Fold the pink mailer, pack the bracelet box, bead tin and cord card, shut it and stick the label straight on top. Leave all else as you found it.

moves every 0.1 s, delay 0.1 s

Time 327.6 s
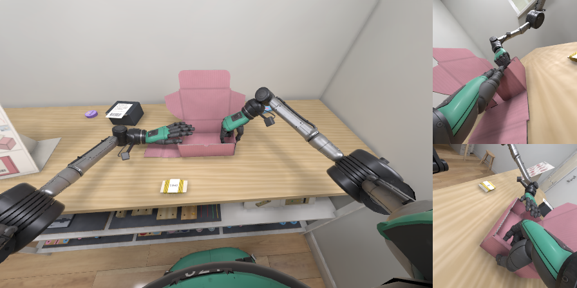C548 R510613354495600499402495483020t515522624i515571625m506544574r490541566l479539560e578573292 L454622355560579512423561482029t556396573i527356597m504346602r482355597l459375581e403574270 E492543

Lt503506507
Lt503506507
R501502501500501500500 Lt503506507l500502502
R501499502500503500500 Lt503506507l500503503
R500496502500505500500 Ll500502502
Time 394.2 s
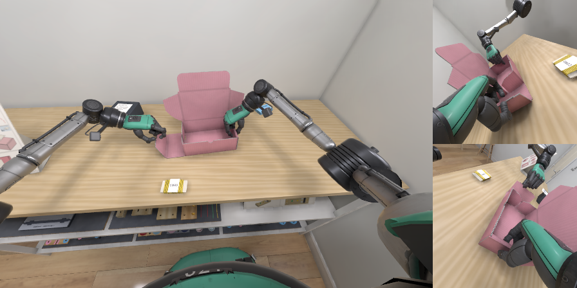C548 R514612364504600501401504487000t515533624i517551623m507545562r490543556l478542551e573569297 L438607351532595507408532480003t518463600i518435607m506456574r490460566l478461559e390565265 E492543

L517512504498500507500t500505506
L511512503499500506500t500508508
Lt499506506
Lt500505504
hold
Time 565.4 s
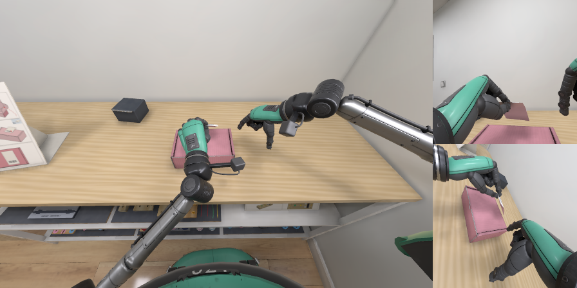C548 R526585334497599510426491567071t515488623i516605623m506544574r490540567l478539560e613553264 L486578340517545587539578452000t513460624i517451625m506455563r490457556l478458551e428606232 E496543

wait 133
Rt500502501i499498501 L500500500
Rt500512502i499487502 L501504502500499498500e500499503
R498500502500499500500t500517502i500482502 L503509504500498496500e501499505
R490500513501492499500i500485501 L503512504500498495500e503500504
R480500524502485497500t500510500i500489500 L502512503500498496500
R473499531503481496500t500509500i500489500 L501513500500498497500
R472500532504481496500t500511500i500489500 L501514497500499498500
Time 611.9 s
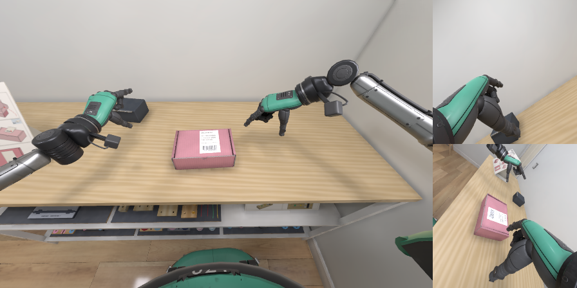C548 R534580337493599508404491528071t515488623i516605624m506543574r490541566l478539559e612554266 L422572354510564576491577436072t515512623i515394624m506457574r490459566l478461559e370557229 E496543

R451511528505490497500t500515501i500483501
R451512528505490496500t500511500i500487500 L499501501
R451512526505490496500t499510500i499490500
R452513523505491497500t500512500i500488500
R453516519505491497500t500512500i500488500
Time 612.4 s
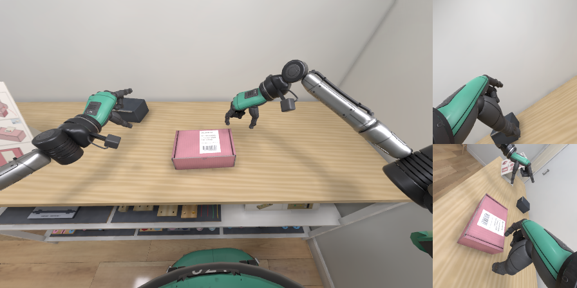C548 R513585349497599513401495512045t515505625i515586625m506543574r490541566l478539559e594561284 L422572354510564576491576436072t515512623i515394624m506457574r490459566l478461559e370557229 E496543

R454520516505491497500t500510500i500489500
R459522511505492497500t500509500i500495500
R467521508504494498500t500499500
R477519504t501506499i501491499m500500498r500500498l500500499
R485516502501499500500t500502500i500499500m499500500r500499500l501500500
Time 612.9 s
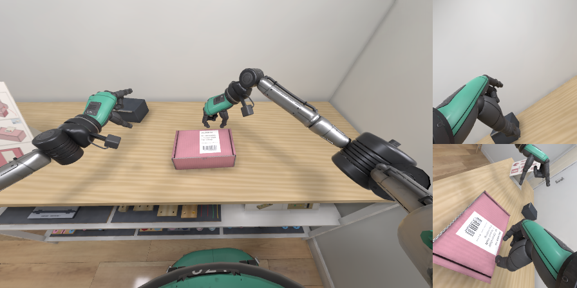C548 R492595357500598519400500498024t515519625i515573625m506543574r490541566l478539559e575563294 L422572354510564576491576436072t515512623i515394624m506457574r490459566l478461559e371557229 E496543

R493511500t500507499i500495499
Rt499501500i499504500m500500501r500500501
Rl500500501
Rt500499500
hold
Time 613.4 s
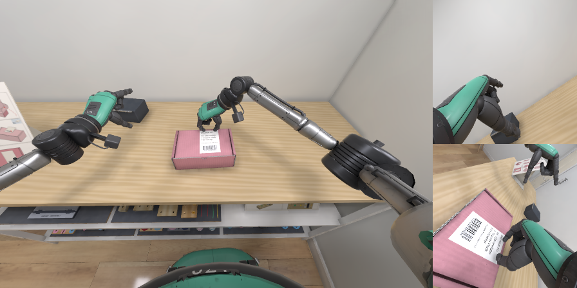C548 R488599357500598520400500497019t515523624i515570625m506543574r490540566l479539559e572565295 L422572354510564576491577436072t515512623i515394624m506457574r490459566l478461559e370557229 E496543

Ri499502501
Ri500501500
hold
Ri500499500
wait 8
R500501500
R500504500
R500506500
R500507500
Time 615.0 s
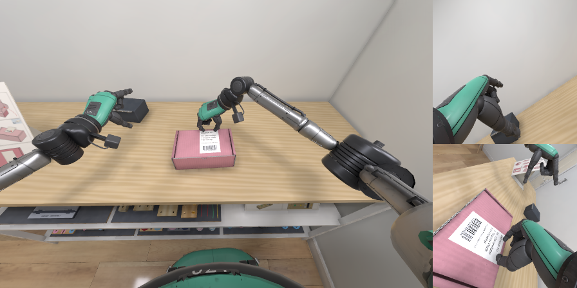C548 R488599358499598521400500497020t515523624i515571625m506543574r490540566l479539560e572565295 L422572354510564576491577436072t515512623i515394624m506457574r490459566l478461559e370557229 E496543

R500507500
hold
R501508500
hold
Rt501500501
Ri501501500
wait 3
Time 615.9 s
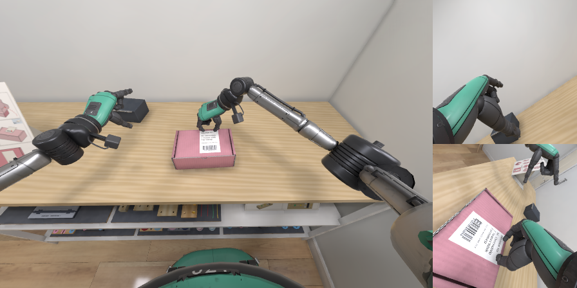C548 R488599358500598521400500497020t514522625i515571625m506543574r490540566l479539560e572565295 L422572354510564576491577436072t515512623i515394624m506457574r490459566l478461559e370557230 E496543

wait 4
Rt502499500
hold
Ri500501501
hold
hold
hold
Ri499502500
hold
hold
Ri500502500
Rt503499500
Ri500503501
Rt503499501
hold
hold
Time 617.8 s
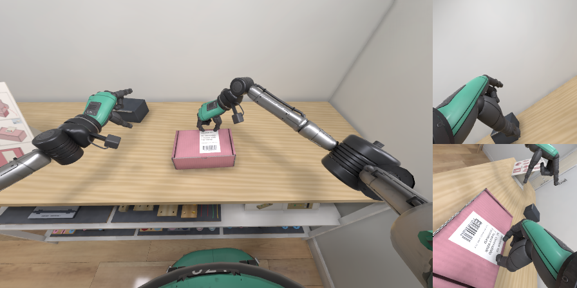C548 R487599358499598521400500497020t515522624i515571625m506543574r490540566l479539560e572565295 L422572354510564576491577436072t515512623i515394624m506457574r490459566l478461559e370557229 E496543

hold
Rt503499500
Ri499503500
hold
hold
hold
Rt504499501
hold
hold
hold
Rt504498500
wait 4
Ri500502501
hold
hold
hold
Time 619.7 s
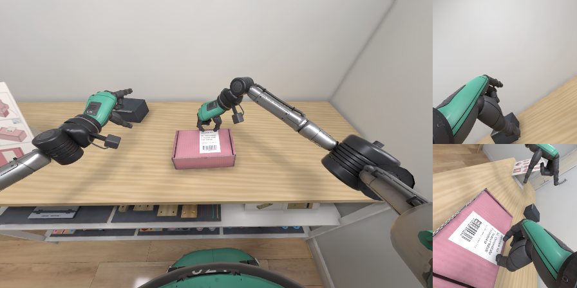C548 R487599358499598521400500497020t515522624i515571626m506543574r490540566l479539560e572565295 L422572354510564576491577436072t515512623i515394624m506457574r490459566l478461559e370557229 E496543

Rt503499501
hold
Ri500502500
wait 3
R503495500t502495500i500505500
R508490500t502488500i500512500
R517481500499501502500t501483499i501516499
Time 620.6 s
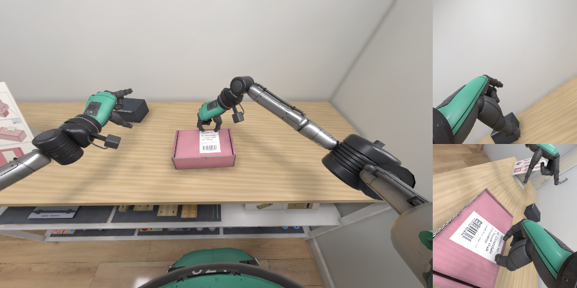C548 R488598357500598520400501497024t517520625i515575626m506543574r490540566l479539560e572565295 L422572354511564576491577436072t515512623i515394624m506457574r490459566l478461559e370557229 E496543

R528478497498502502500t498484500i500515500
R538475496498503502500t498484500i500514500
R544477494497504502500t498485500i500511501
R547482490496504502500t499486498i500512498
R548487485496504501500i500509498
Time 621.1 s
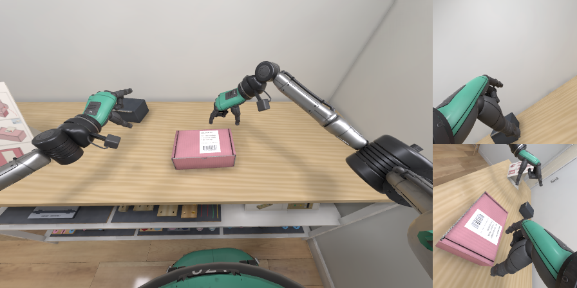C548 R505588356497598517400497502062t515494625i515598626m506543574r490540566l479539560e583562291 L422572354511564576491577436072t515512623i515394624m506457574r490459566l478461559e370557229 E496543

R548492480497504501500
R548493478497504501500e539492470
R548494477497504501500e538489468
R544495479497503501500
R529498486
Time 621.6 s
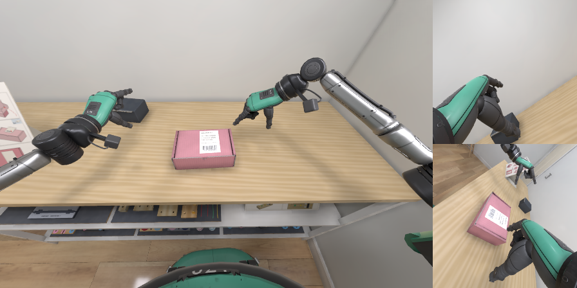C548 R528583345496599513401495509072t515488623i515606624m506543574r490540566l479539560e601559278 L422572354511564576491577436072t515512623i515394624m506457574r490459566l478461559e370557229 E496543

hold
R501500500499500500500
hold
hold
hold
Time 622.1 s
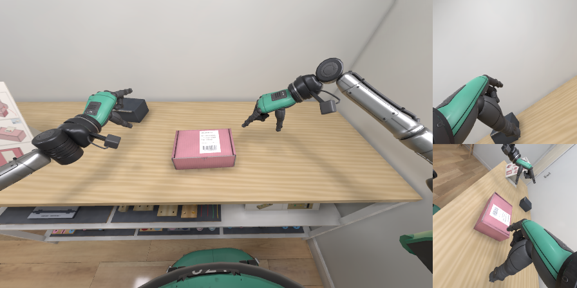C548 R534583343496599511401495510072t515488623i515606624m506543574r490540566l479539560e607557272 L422572354511564576491577436072t515512623i515394624m506457574r490459566l478461559e371557229 E496543

hold
hold
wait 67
E504499
E522494
E553486
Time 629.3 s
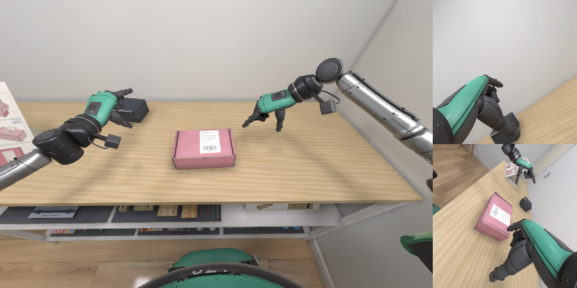C548 R534583343496599511401495511072t515488623i515606624m506543574r490540566l479539560e607557272 L423572354511564576491577436072t515512623i515394624m506457574r490459566l478461559e370557230 E496543

E589476
E620467
E639462
E642461
E629464
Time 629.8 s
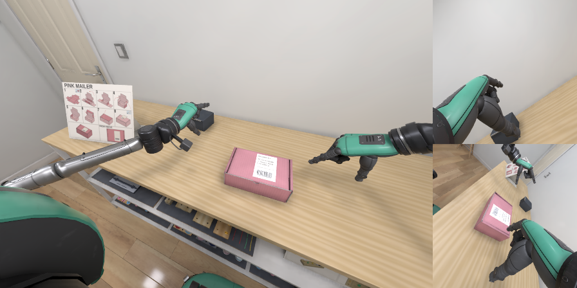C540 R583586309502599512418495556072t515488623i515606624m506543574r490540566l479539560e614560212 L490575372546564562462577448072t515512623i515394624m506457574r490459566l478461559e386560287 E524535

E601472
E564482
hold
hold
hold
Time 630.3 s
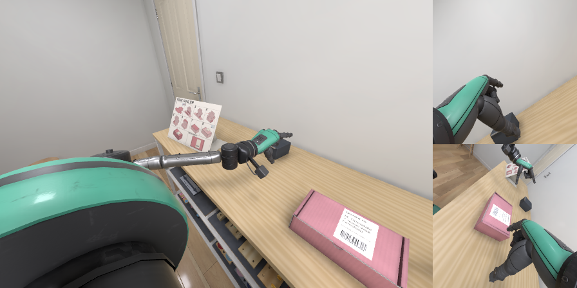C532 R609589264507599510448495585072t515488623i515606624m506543574r490540566l479539560e596563163 L550578360567564537444577469072t515512623i515394624m506457574r490459566l478461559e420563326 E549529

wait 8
L500499500
L502497501501501498500
L505494503502503497500e503502501
L508492504503504496500e505502502
L511489506504506495500e507503503
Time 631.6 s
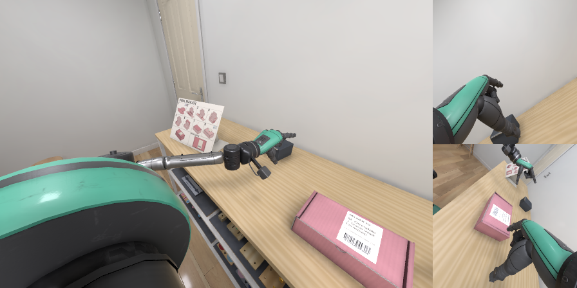C532 R609589263507599510449495586072t515488623i515606624m506543574r490540566l479539560e596563163 L552577360569563536444578471072t515512623i515394624m506457574r490459566l478461559e421564327 E549528

L514489505505508495500e510507503
L516490505506510496500e513508504
L518492504507512497500e515507505
L519497503508513500500e518507506
L520504502508514504500
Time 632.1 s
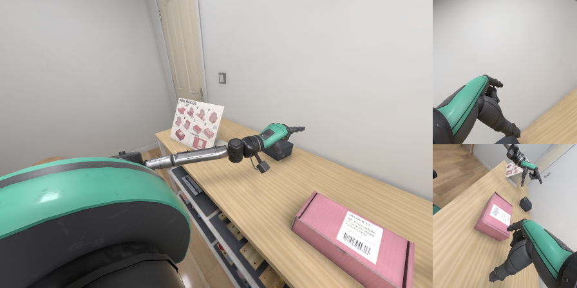C532 R609589263507599510449495586072t515488623i515606624m506543574r490540566l479539560e596563163 L560572362578554531447584487072t515512623i515394624m506457574r490459566l478461559e427567329 E549528

L521511503507514509500e524506508
L521518507506513514500e527502509
L518526512506510519500e528499510
L514531517506507523500e530497510
R499500500 L509534525505502528500e531494510
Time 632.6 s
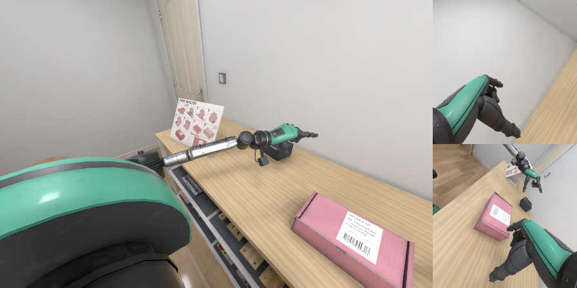C532 R609589263507599510449495586072t515488623i515606624m506543574r490540566l479539560e596563162 L570579365573565520432573509072t515512623i515394624m506457574r490459566l478461559e439569333 E549528

L503532534505496531500e532489510
L495529542505490532500e532486510
L487522549506485532500
L479512554507479531500
L469503557509474532500
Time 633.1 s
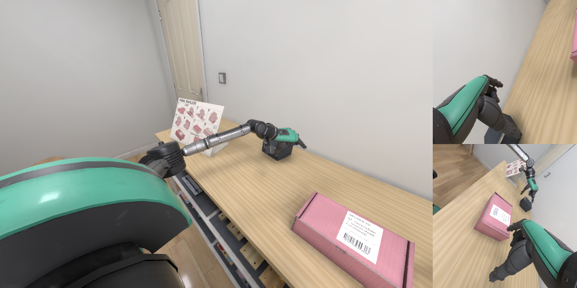C532 R609589263507599510449495586072t515488623i515606624m506543574r490540566l479539560e596563162 L568595383530591530405529505072t515512623i515394624m506457574r490459566l478461559e455564337 E549528

L458495556510470532500e527475505
L445492550512472534500e521474505
L434492542514476536500e511478503
L429493533514481536500e504483503
L434488526513483532500e500485502
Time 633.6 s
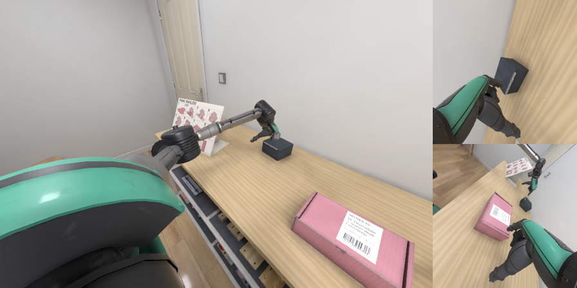C532 R609589263507599510449495586072t515488623i515606624m506543574r490540566l479539560e596563163 L542594410461581544410478462072t515512623i515394624m506457574r490459566l478461559e466553340 E549528

L442484520511485527500e500487502
L454483514509487521500e500491501
L466485509507491516500e500493501
L479491505504494510500
L489496502502497505500
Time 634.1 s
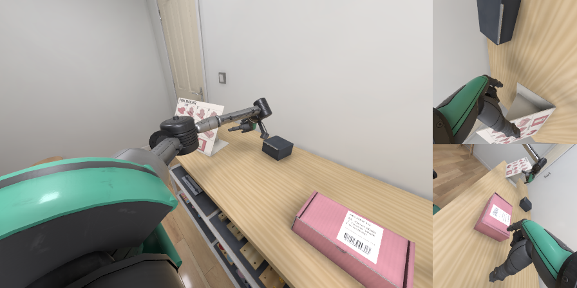C532 R609589263507599510449495586072t515488623i515606624m506543574r490540566l479539560e596563162 L514585419423548541438455436072t515512623i515394624m506457574r490459566l478461559e466547341 E549528

hold
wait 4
L500499499
hold
hold
L499499500
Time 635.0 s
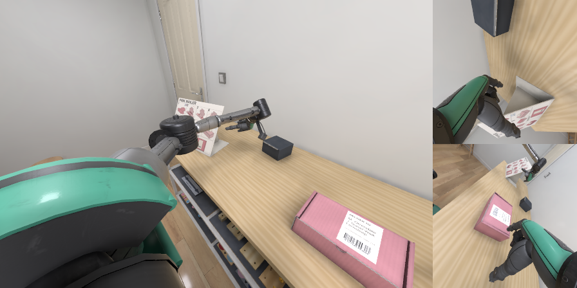C532 R609589263507599510449495586072t515488623i515606624m506543574r490540566l479539560e596563162 L512584419420544539442453434072t515512623i515394624m506457574r490459566l478461559e466546341 E549528

hold
hold
L500500500
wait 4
Li501500500m500500502r500501500
Li503500500m499497518r500502509l500500502
Li504500500m498478540r499497531l502503519
Li505499500m498456545r497461553l498483544
Lm499447532r497435544l493448544
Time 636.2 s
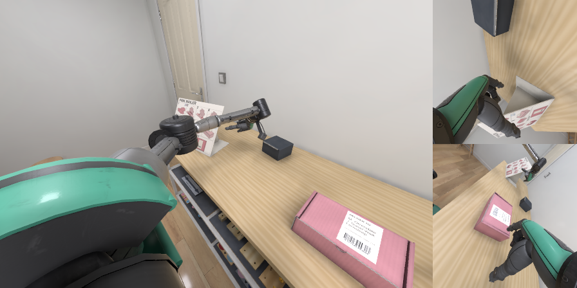C532 R609589263507599510449495586072t515488623i515606624m506543574r490540566l479539560e596563162 L511584419420544539442453434072t515512623i518398625m505453594r490462578l479462564e466546341 E549528

Li502496499m500458512r498440522l490437523
Lm500477501r501472502l495457502
Lm500490499r500489498l500479493
Lr500495499l501492496
Ll501495497
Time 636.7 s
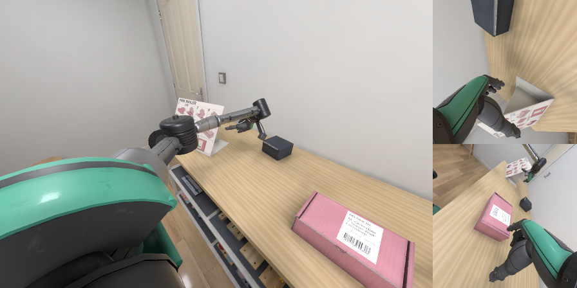C532 R609589263507599510449495586072t515488623i515606624m506543574r490540566l479539560e596563162 L511584419420544539442453434096t515512623i521394624m504395625r487398622l471400605e466546341 E549528

hold
hold
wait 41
L492504507t500489502i500505501m500505500r500506500l500505503
L484508514t500483502i500511501m500511500r500511500l500509505
L478510518t500484501i500512501m500512500r500512500l500510505
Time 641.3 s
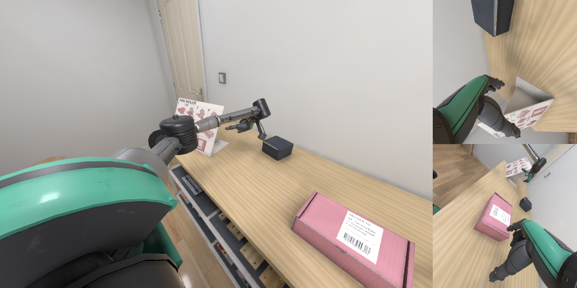C532 R609589263507599510449495586072t515488623i515606624m506543574r490540566l479539560e596563163 L511584420420544540442453434096t515510623i521396625m504395625r487395622l472398603e466547341 E549528

L479510518t500489500i500512500m500512500r500512500l500510504
L479510517t500496500i500510500m500511500r500510500l500504502
L481508516t500497500i500504500m500505500r500505500l500504501
L483505515t500498500i500499500m500499500r500503500
L484502514t500493500i500501500m500499500
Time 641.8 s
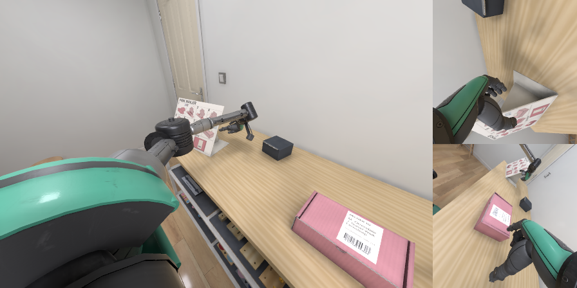C532 R609589263507599510449495586072t515488623i515606624m506543574r490540566l479539560e596563162 L500589429419544539442453434065t515493625i521413626m504413625r487412622l472411609e462548341 E549528

L485501513t500499500m500502500
L485500513t500497500i500502500m500502500r500501500
L485500513t500503500i500501500m500503500
L485499513
L485499513
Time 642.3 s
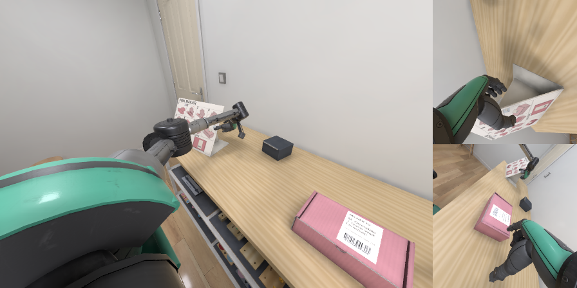C532 R609589263507599510449495586072t515488623i515606624m506543574r490540566l479539560e596563162 L493590436419544539442453434061t515489625i521414626m504413625r487414622l472412609e461548341 E549528

L487500512
L492500507
hold
L499499500
hold
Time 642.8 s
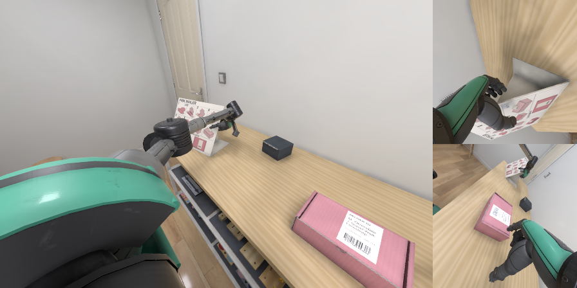C532 R609589263507599510449495586072t515488623i515606624m506543574r490540566l479539560e596563162 L488590440420544539442453434062t515491625i521414626m504415625r487414622l472412609e461548341 E549528

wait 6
Ll500501500
Lt500496500i500504500m500505500r500505500l500505500
Ll500505500
Lt500496500i500505500m500505500r500505500l500505500
Lt500496500i500505500m500505500r500505500l500505500
Lt500496500i500505500m500505500r500505500l500505500
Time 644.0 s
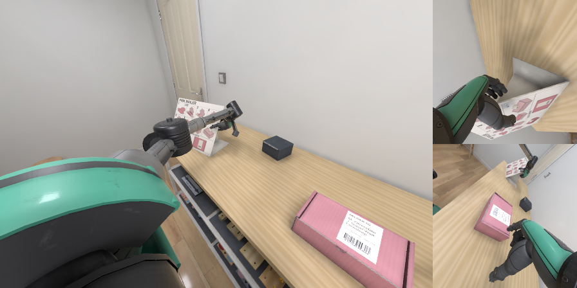C532 R609589263507599510449495586072t515488623i515606624m506543574r490540566l479539560e596563162 L487590440420544539442453434053t515488625i521419626m504420625r487419622l472418609e461548341 E549528

Lt500496500i500505500m500505500r500505500l500505500
Lt500496500i500505500m500505500r500505500l500505500
Lt500496500i500505500m500505500r500505500l500505500
Lt500496500i500506500m500505500r500505500l500505500
Lt500495500i500506500m500505500r500505500l500505500
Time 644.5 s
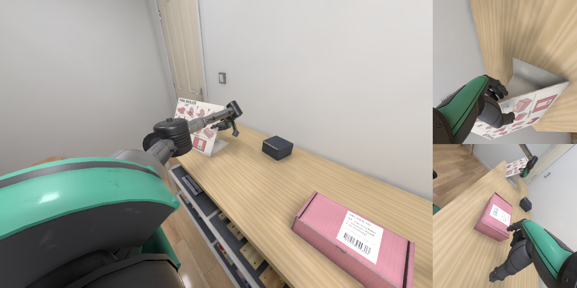C532 R609589263507599510449495586072t515488623i515606624m506543574r490540566l479539560e596563162 L487590440420544539442453434039t515482625i521427626m504428625r487427622l472426609e461548341 E549528

Lt500495500i500506500m500505500r500505500l500505500
Lt500495500i500506500m500505500r500505500l500505500
Lt500495500i500506500m500505500r500505500l500505500
Lt500495500i500506500m500505500r500505500l500505500
Lt500495500i500506500m500505500r500505500l501505500
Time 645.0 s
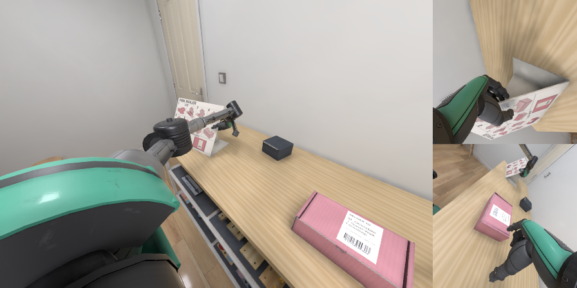C532 R609589263507599510449495586072t515488623i515606624m506543574r490540566l479539560e596563162 L487590440420544539442453434024t515475625i521436626m504436625r487435622l472434609e461548341 E549528

Lt500494500i500506500m500505500r500505500l501506500
Lt500494500i500506500m500505500r500505500l500505500
Lt500494500i500506500m500505500r500505500l500505500
Lt500494500i500506500m500505500r500506500l500505500
Lt500494500i500505500m500505500r500506500l500505500
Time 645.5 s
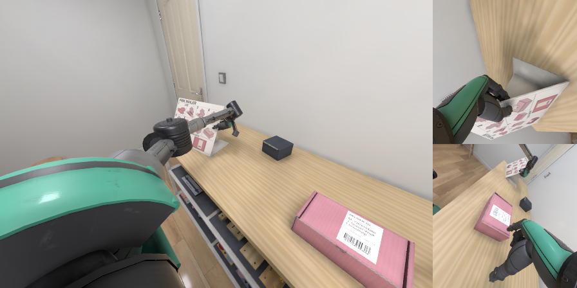C532 R609589263507599510449495586072t515488623i515606624m506543574r490540566l479539560e596563162 L487590440420544539442453434007t515466625i521445626m504443626r487443622l472442609e461548341 E549528

Lt500498500m500506500r500506500l500504500
Lt500495498i500503498m500500499r500507500l500506500
Lt501490496i500506497m500500498
Lt501483494i500508497m500501498r501503498
Lt502482493i499507497r501504498
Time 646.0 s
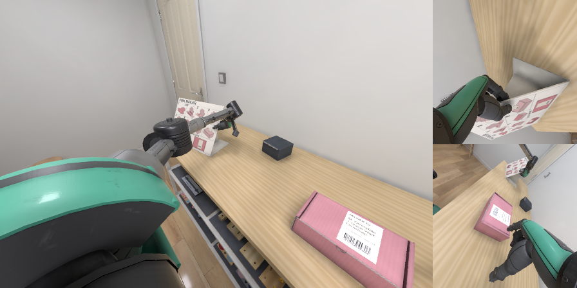C532 R609589263507599510449495586072t515488623i515606624m506543574r490540566l479539560e596563162 L487590440419544540442453434000t515464624i521450625m504447624r487449623l472449610e461548341 E549528

Lt502482493i499507497m500503499l501502499
Lr501504498
Lt502483494
Lr501504498
hold
hold
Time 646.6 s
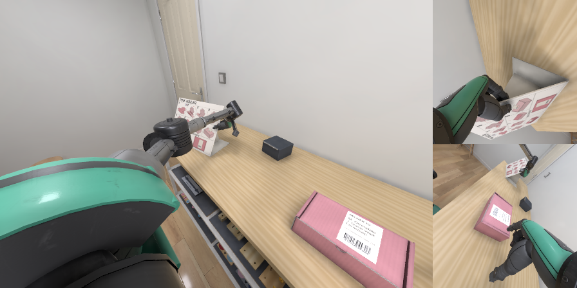C532 R609589263507599510449495586072t515488623i515606624m506543574r490540566l479539560e596563162 L487590440419544539442453434000t515463624i521450625m504449624r488449622l472449610e461548341 E549528

hold
L504500494
L509501488501500500500
L513500482e491498500
L515500480l502502499
L517500477
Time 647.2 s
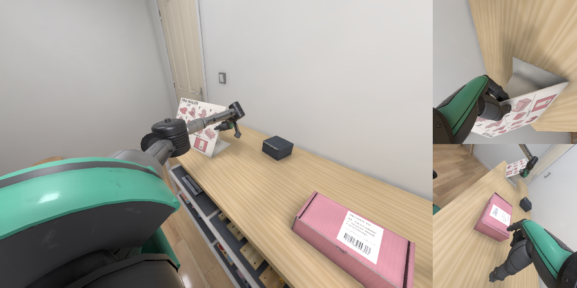C532 R609589263507599510449495586072t515488623i515606624m506543574r490540566l479539560e596563162 L490590436419544540442453434000t515463624i521450625m504449624r487449622l471449610e460548341 E549528

L519501474500501499500i499506498
L522500471
L523500469l501501499
L525500467500500500500
L526500466500501500500
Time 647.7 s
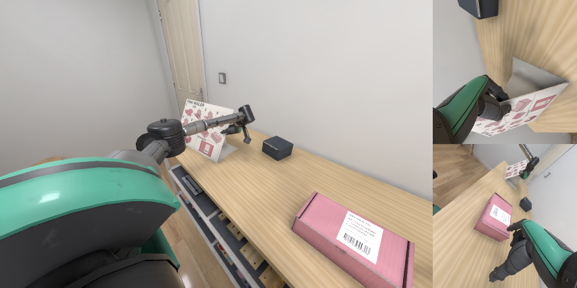C532 R609589263507599510449495586072t515488623i515606624m506543574r490540566l479539560e596563163 L500590424420544541440453435000t515464624i520451625m504449624r487449622l472449609e457549341 E549528

L526500466t503482494l501501500e505499500
L525500466
L525500466500500500500
L526500466500501500500
L525500467l500502499
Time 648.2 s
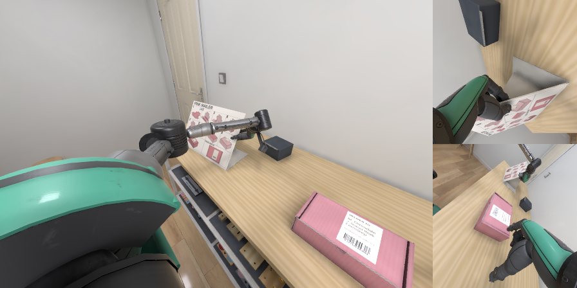C532 R609589263507599510449495586072t515488623i515606624m506543574r490540566l479539560e596563163 L512590407421544542439453436000t515463624i520450625m504449624r487449622l472448609e459549341 E549528

L524500469r501505497
L522500471500501500500
L520500474
L516500477t504483494r501504498
L514500480501500499500e511499499
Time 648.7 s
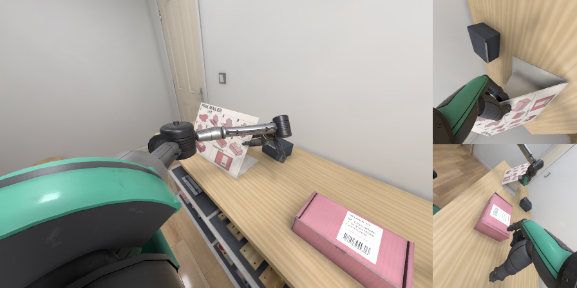C532 R609589263507599510449495586072t515488623i515606624m506543574r490540566l479539560e596563163 L524590392422544544438452437000t515463625i520450625m504449624r488449622l472449609e465551340 E549528

L512500484i500505498
L511500487
L506500492500500500500r500504498
hold
hold
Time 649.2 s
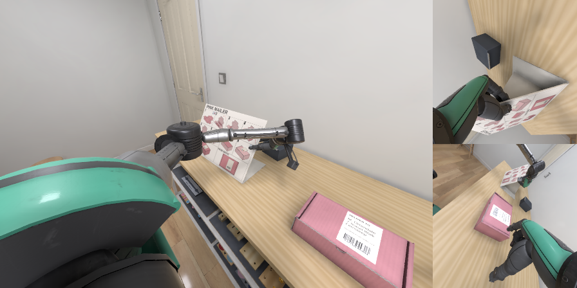C532 R609589263507599510449495586072t515488623i515606624m506543574r490540566l479539560e596563163 L529591384422544545438453437000t515463625i520450625m504449624r488449622l472449609e470551340 E549528

Lm500502499
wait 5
Ll500501500
hold
hold
hold
Ll500502499
hold
hold
hold
hold
Lm500503499
hold
Li500504499
hold
Li500504498
Li500505498
hold
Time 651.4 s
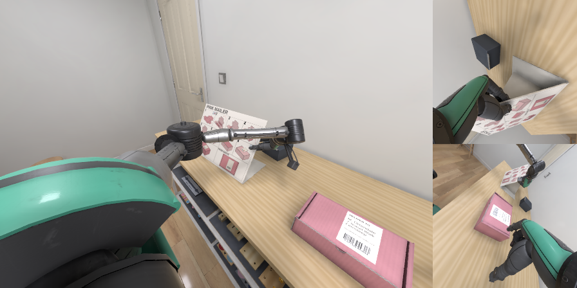C532 R609589263507599510449495586072t515488623i515606624m506543574r490540566l479539560e596563163 L529591384422544545438453438000t515463625i521450625m504449624r487449622l472449609e470551340 E549528

Li499504498
hold
Lm500503498
hold
Lt504483494
hold
Li500504499
hold
hold
hold
hold
hold
hold
hold
Lr501505498
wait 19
Lr501505497
hold
hold
Lr501504498
Lt503489497i500502499m500502499r501503499l500501500
Lt500498500i500501500m500501500r500501500l500501500
Lt500501500i500499500m500499500r500499500l500499500
L500500500t500501500i500498500m500498500r500498500l500498500
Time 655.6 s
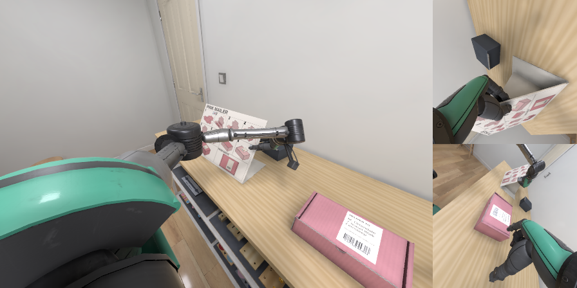C532 R609589263507599510449495586072t515488623i515606624m506543574r490540566l479539560e596563163 L529591384422544545438453438000t515464625i521450625m504449624r488449622l472449609e470551340 E549528

Lt500501500i500495501m500497500r500498500l499497500
Lt501502499i500495500m500497500r500497500l500497500
Lt501506499i500486499m500492500r500490500l499491500
Lt501511499i500481500m500487501r500484500l500485500
Lt500515500i500481500m500487501r500482500l500481500
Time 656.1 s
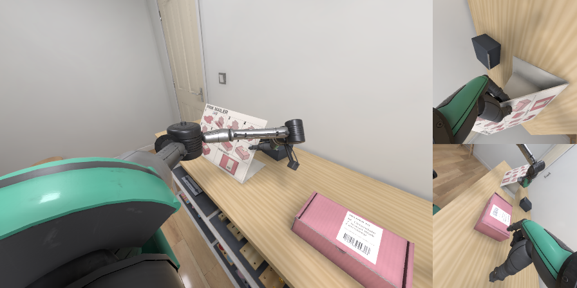C532 R609589263507599510449495586072t515488623i515606624m506543574r490540566l479539560e596563163 L530591384422544545438453437007t515468624i520447626m504444624r487444622l471444609e470551340 E549528

Lt500516500i500483500m500486501r500482500l500483500
Lt500517500i500482500m500482501r500487500l500481500
Lt500518500i501481499m500483501r500483500l501485500
Lt500518500i501480500m500479500r500483500l501482496
Lt500515500i500482500m500479500r500480500l501485494
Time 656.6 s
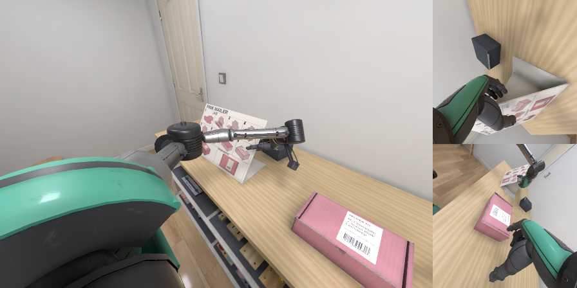C532 R609589263507599510449495586072t515488623i515606624m506543574r490540566l479539560e596563163 L530591384422544545438453437059t515492625i521417626m504419626r487418622l471414610e470551340 E549528

Lt500514499i500484499m500480500r500483500l500488494
Lt500509498
Lr500494499
Ll499494497
Lt500501500
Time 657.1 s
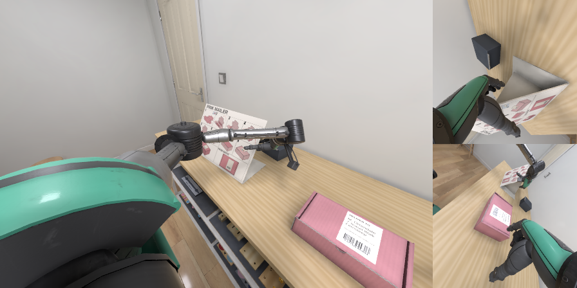C532 R609589263507599510449495586072t515488623i515606624m506543574r490540566l479539560e596563163 L530591384422544545438453437096t515511623i521396625m503394626r487394622l473401605e470551340 E549528

hold
hold
hold
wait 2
L501500498
L504500496
